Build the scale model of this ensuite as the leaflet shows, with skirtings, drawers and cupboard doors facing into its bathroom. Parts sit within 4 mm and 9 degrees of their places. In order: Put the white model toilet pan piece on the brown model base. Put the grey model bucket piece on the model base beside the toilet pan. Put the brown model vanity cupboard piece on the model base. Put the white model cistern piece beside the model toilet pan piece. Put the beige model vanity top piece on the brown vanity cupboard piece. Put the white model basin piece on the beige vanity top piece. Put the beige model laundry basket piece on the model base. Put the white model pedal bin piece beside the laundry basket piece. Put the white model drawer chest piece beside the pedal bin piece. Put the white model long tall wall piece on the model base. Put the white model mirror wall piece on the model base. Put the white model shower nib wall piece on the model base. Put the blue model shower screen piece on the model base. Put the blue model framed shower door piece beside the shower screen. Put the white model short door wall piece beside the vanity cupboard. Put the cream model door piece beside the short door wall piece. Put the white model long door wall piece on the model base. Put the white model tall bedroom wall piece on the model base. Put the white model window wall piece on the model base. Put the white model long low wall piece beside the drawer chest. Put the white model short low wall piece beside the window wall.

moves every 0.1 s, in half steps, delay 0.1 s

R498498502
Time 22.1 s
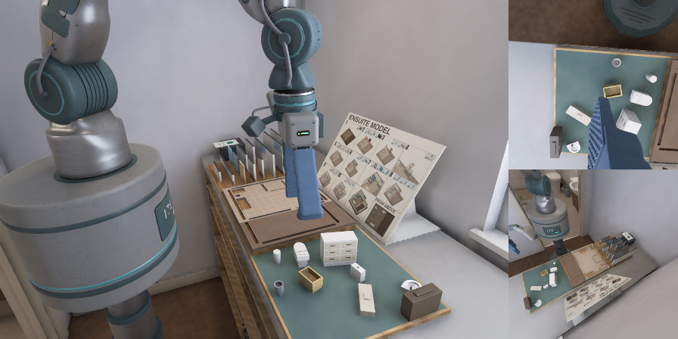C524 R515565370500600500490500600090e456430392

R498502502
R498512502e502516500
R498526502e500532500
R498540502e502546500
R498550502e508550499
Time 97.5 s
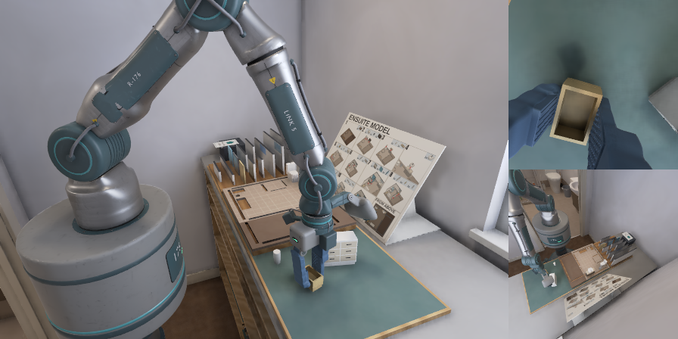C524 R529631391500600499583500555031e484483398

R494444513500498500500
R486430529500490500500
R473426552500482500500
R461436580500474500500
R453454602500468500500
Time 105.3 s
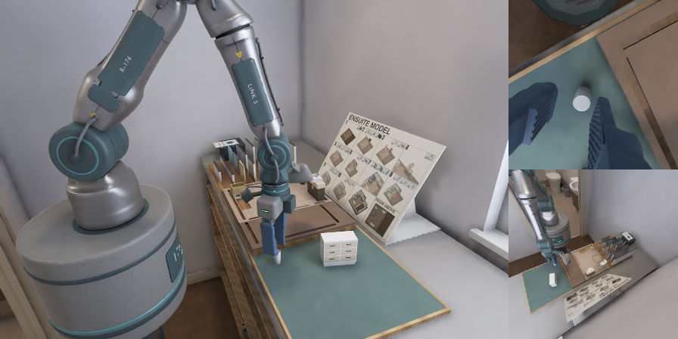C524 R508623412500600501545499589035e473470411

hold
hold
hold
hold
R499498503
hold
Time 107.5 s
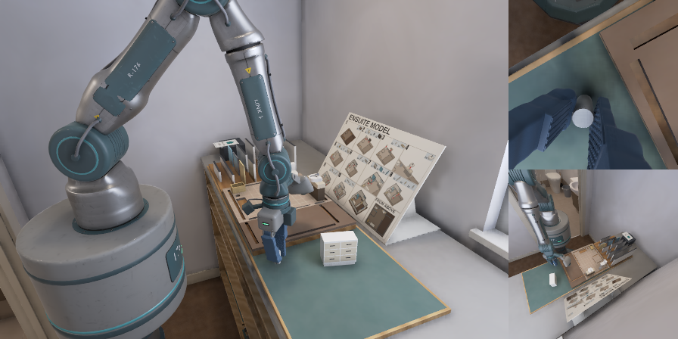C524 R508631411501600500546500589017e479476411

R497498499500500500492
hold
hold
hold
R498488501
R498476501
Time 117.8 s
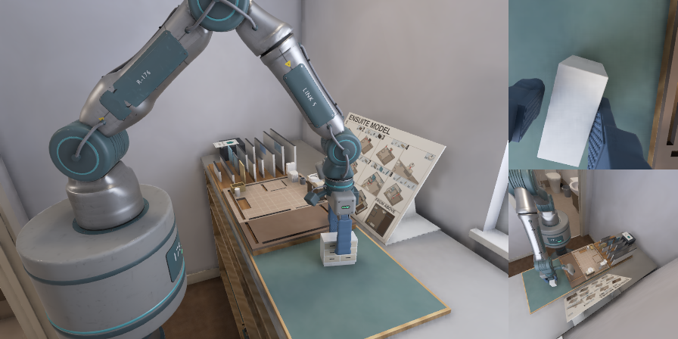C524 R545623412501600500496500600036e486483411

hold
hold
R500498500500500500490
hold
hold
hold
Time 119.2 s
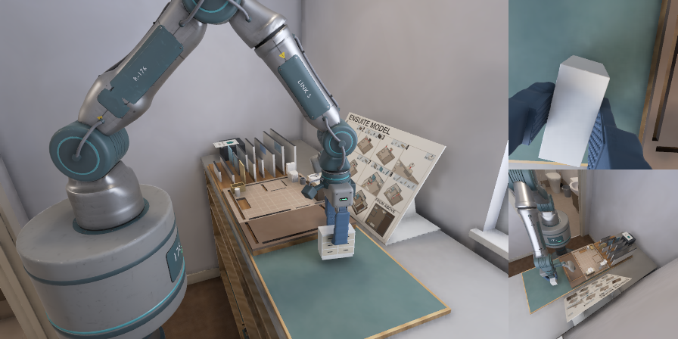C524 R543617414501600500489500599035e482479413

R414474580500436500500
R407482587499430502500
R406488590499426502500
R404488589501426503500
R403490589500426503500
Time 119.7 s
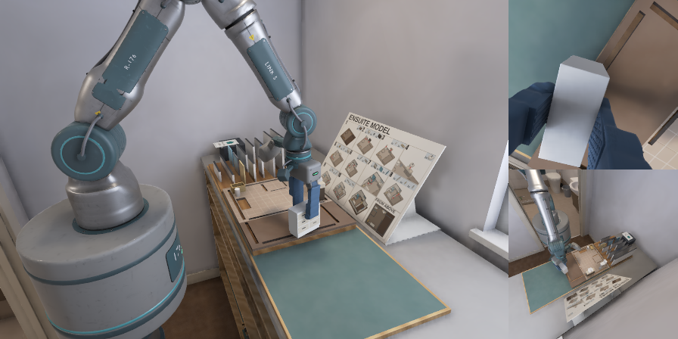C524 R522612434502600500437501578035e469469423

R404490588501426501500
R404490589501424502500
R404490588501424502500
R403492588501426502500
R407496587500428502500
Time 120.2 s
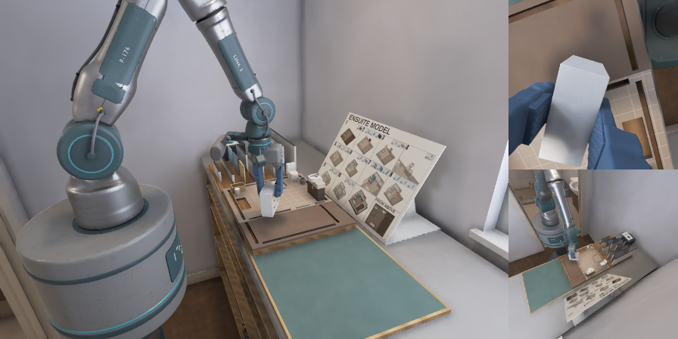C524 R498610457501600500403501522035e456463436

R417504576500436502500
R432514562502446502500
R456522540502466502500
R477524519501482502500
R492516506
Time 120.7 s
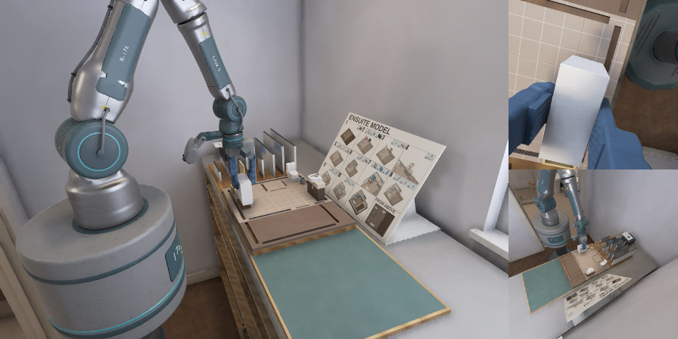C524 R480612474501600500404501472035e448463447

hold
hold
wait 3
R499498497
hold
hold
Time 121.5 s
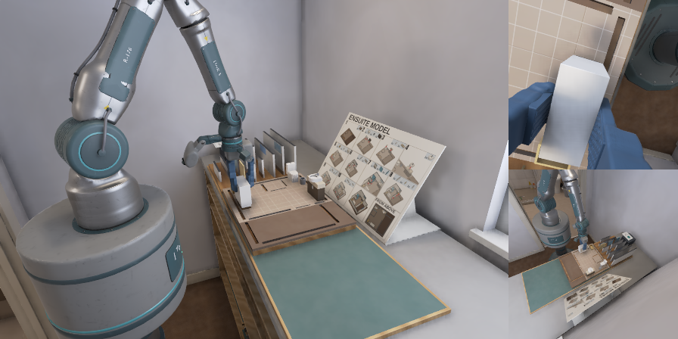C524 R479615475500600500405500469035e449464449

R499496497
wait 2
R499498497
R499500497
R499504497
R499506497
R499506497
R499506497
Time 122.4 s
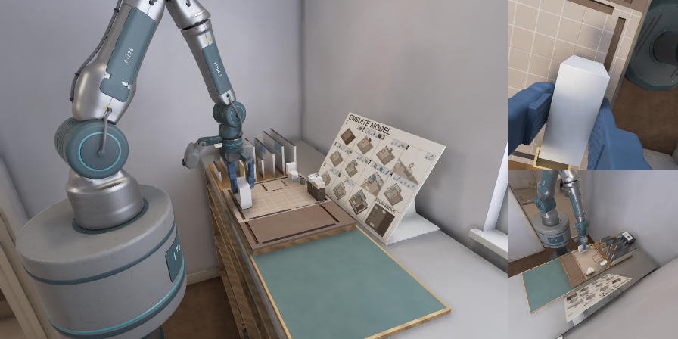C524 R479616475500600500405500469035e450465449

R499506497
R499506497
R499502497
hold
hold
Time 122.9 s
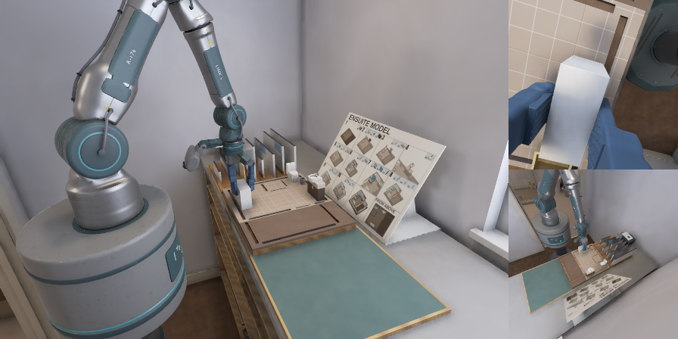C524 R479618475500600500405500469035e452466450

R499498497501500498511
hold
hold
hold
hold
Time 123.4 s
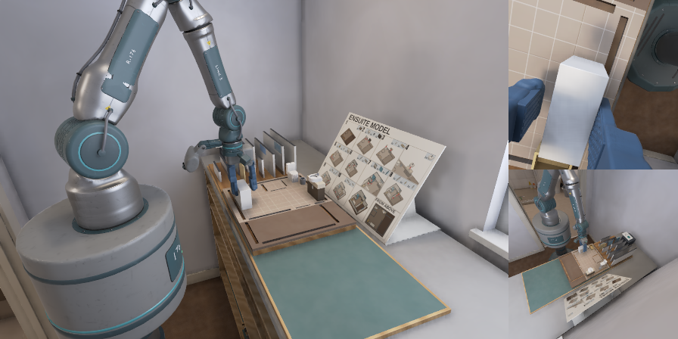C524 R479618475500600501405501469046e452466451

hold
R497486497
R495470496
R494452498
R499442502500500500478
R517442514
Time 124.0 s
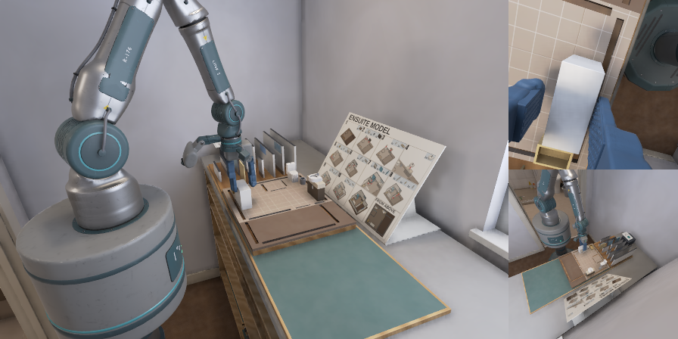C524 R478613475501600501405501469046e448463447

R536448526
R562458548
R582466565
R593476576
R596482580
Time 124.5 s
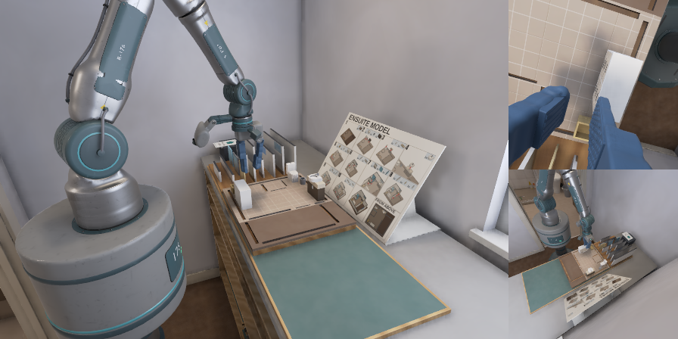C524 R492601486500600500405500469024e449463448

R598486580
R599486578
R599488578
R598488580
R598488580
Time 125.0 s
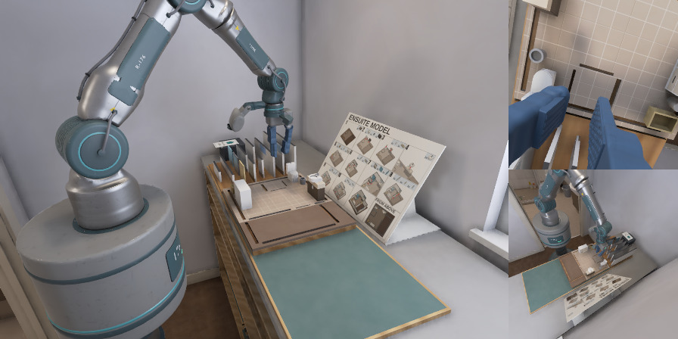C524 R515598505500600500405499469024e460474456

R599488578
R592490574
R582494566
R560498549
R541502530
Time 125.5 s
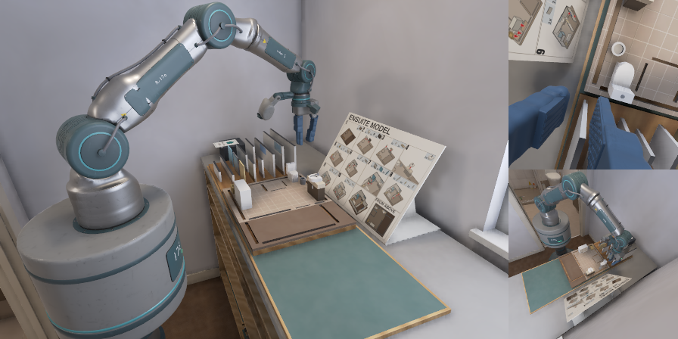C524 R540595525499600499405499469024e473495467

R519500512
R505498504
hold
hold
B500501500
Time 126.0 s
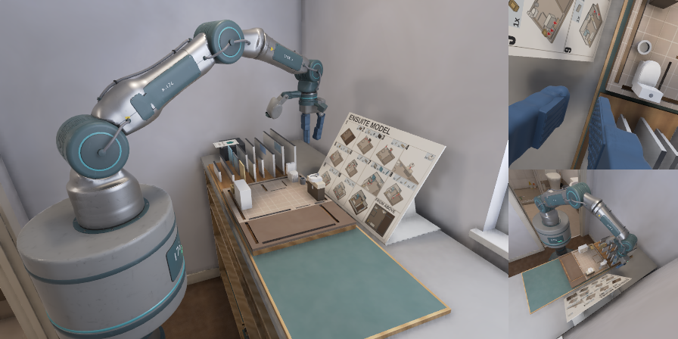C524 R545596529500600500405500469024e476502470

R499496497500498500500 B496507500
B490519500
B482532500
B477544500
B473551500
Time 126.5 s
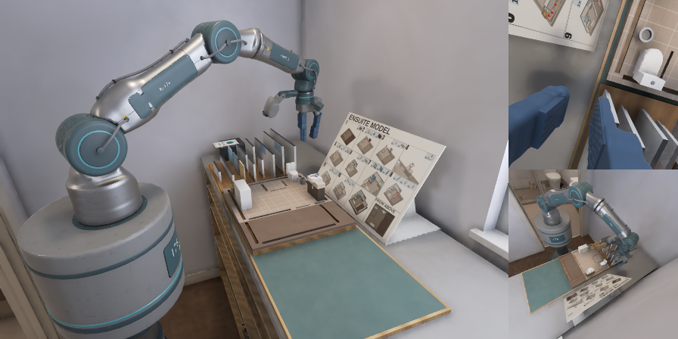C524 R541596535500600500405500468024e472502476

B471555499
B471553499
B474548500
B479539501
B486527500
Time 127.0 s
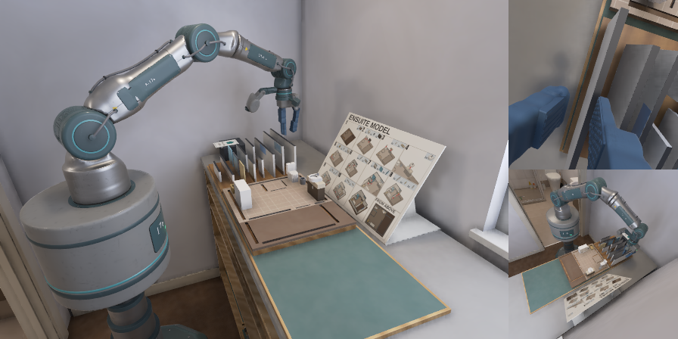C524 R525596560500600500405500469024e456502501

B493513500
hold
hold
hold
hold
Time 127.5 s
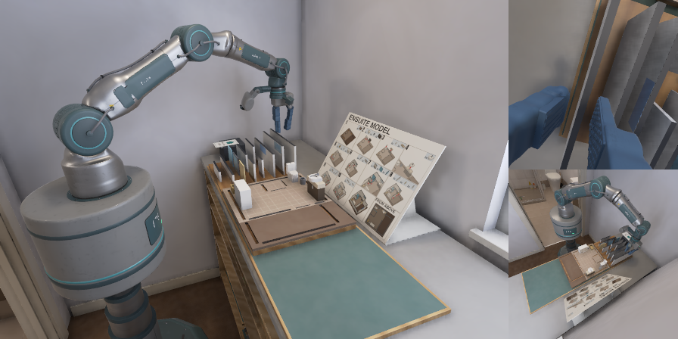C524 R521596566500600500405500469024e451502507

hold
hold
hold
R501514498
R503532499
R505546497500502500500
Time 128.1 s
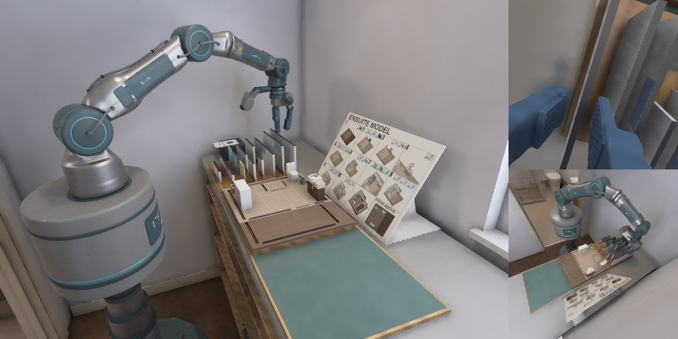C524 R520597567500600500405500469024e451503508

R503546497
R501536498
R501526498
R500510500
R499502497
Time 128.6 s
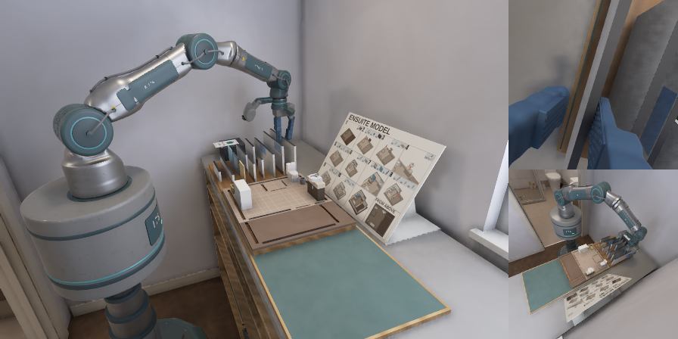C524 R522608567500600500405500469024e454509509

hold
R497496497502500501476
hold
hold
hold
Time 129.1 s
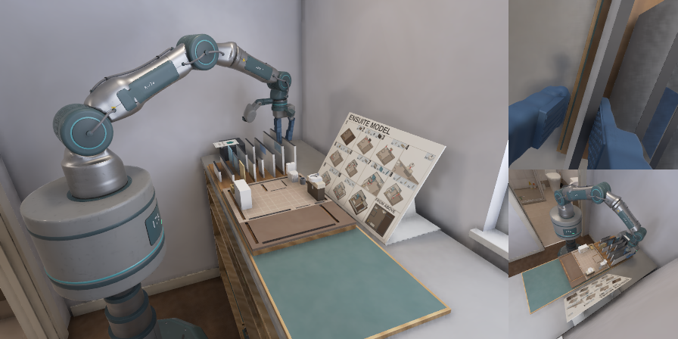C524 R522608567500600501405500469022e454509509

hold
hold
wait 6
R496486499
R496472499
R497454497
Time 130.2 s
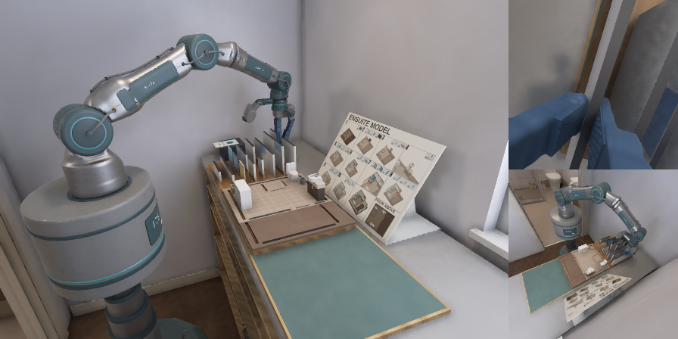C524 R522608567500600501405500469007e454509509

R497440497
R497418495500498500500
R497396495500496500500
R495376490500492500500
R492372480500486500500
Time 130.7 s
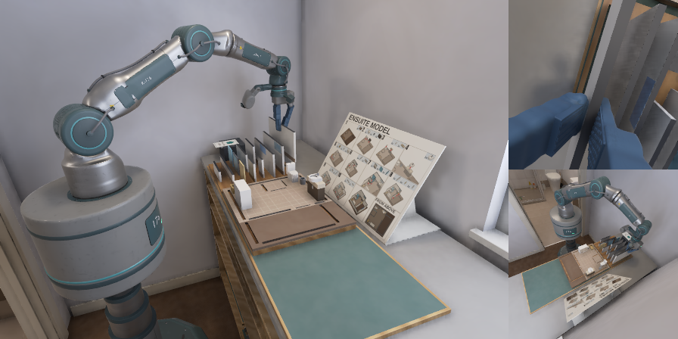C524 R521591567500600501405500468007e451501507

R487380470500478500500
R483394461500468500500
R478416451500458500500
R475436440498450499500
R471462430498444499500
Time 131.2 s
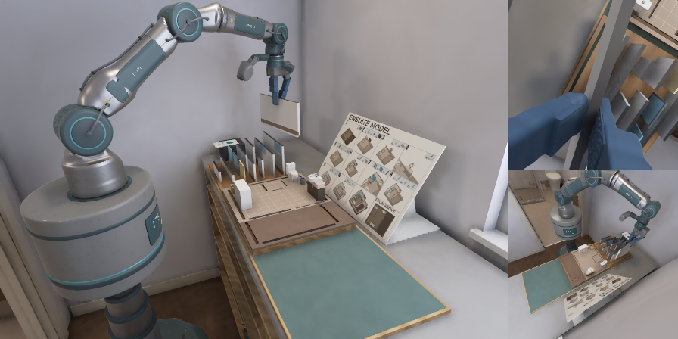C524 R518564559500600501415500447007e445486499

R469484423500438500500
R466506417499432501500
R465520410498426501500
R463534408497422499500
R462542407500422500500
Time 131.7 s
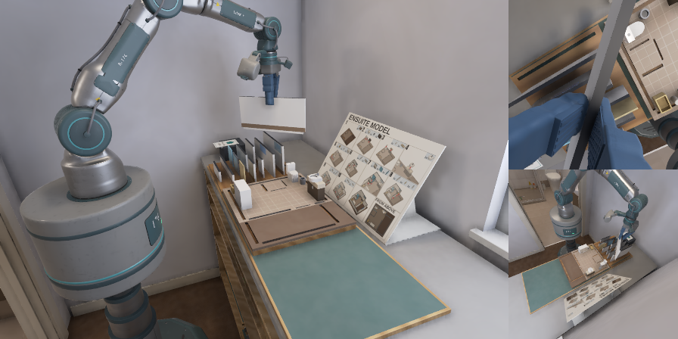C524 R511562539500600500458500409007e436471486

R463554409498424501500
R465568412498428500500
R471584430498442500500
R480594449498460500500
R490594473498478500500
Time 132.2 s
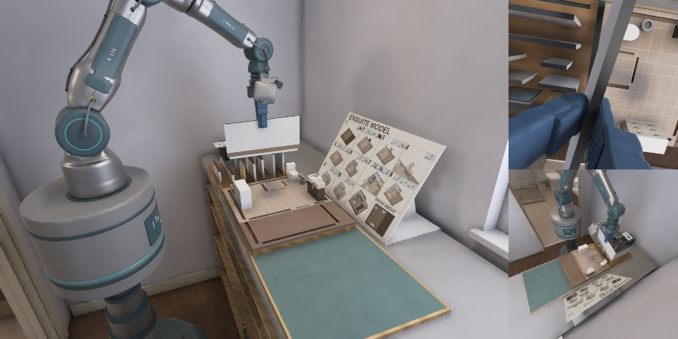C524 R502579518500600500521500402007e432465477

R495588488
R497566497
R497544497
R497518497
hold
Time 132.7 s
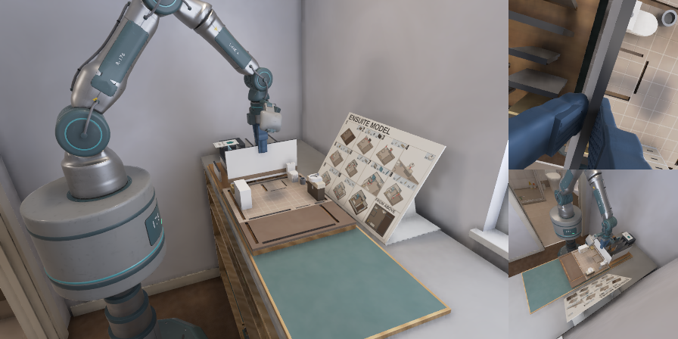C524 R501599515500600499531499405007e439471481

hold
R499496497
R501498496
R502500494
R502500492
R501502492
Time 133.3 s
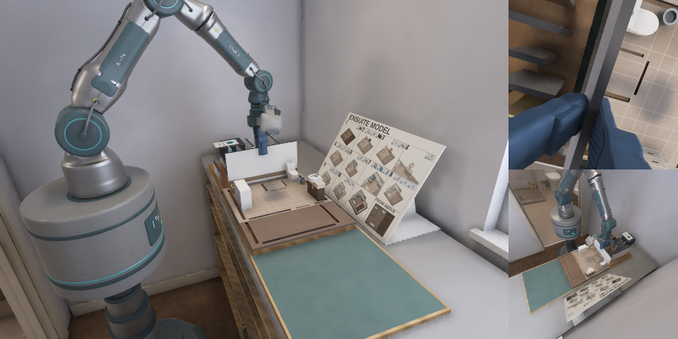C524 R502600514500600499531499405007e440471481

R500502494
R499504497
R498504499
R498504499
R499502497
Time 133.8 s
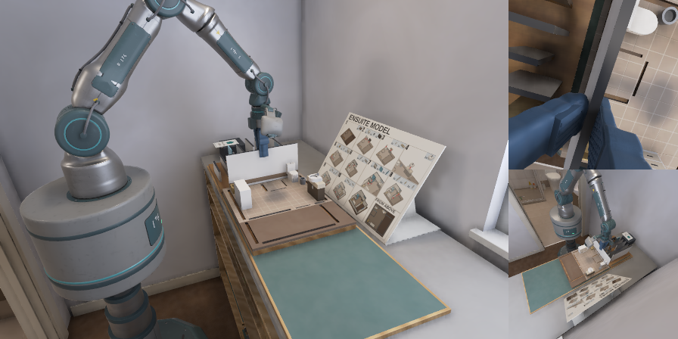C524 R502602514500600499531499405007e441472481

R499504497
R499504497503500499500
R499504497
hold
hold
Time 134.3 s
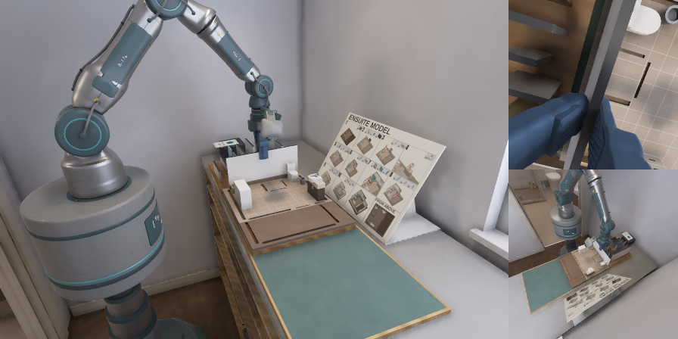C524 R502604513500600500531500405007e442473481

hold
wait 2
R498498499501500498510
R498498499501500498507
hold
hold
